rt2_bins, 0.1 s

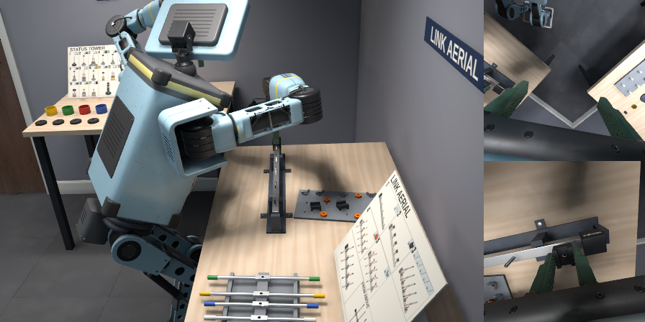R 463 35 874, 0 0 -100, 49 87 0, 29. L 290 356 1136, 0 0 -100, 0 100 0, 110. Base. Camera -307 -1402 1628, 35 82 -46, 90 -43 -7

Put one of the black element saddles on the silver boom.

0 128 128 127 128 128 128 255 128 128 128 128 128 128 0 128 128 128
